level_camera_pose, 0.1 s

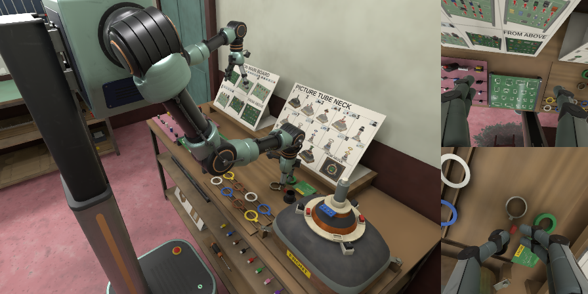R 228 692 764, 4 99 12, 46 -13 88, 16, tips 0 -17 145, 12 16 146, -12 16 146. L 60 437 1213, 0 100 0, 58 0 -81, 126, tips 0 75 145, 12 -74 147, -12 -74 147. Base. Camera 760, -2 56 83, 100 4 0
R557673441504599512546487588016t500500500i500500500m500500500 L515609553500600500558500419126t500500500i500500500m500500500 B500500500

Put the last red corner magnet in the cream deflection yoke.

R557673441504599512547487588016
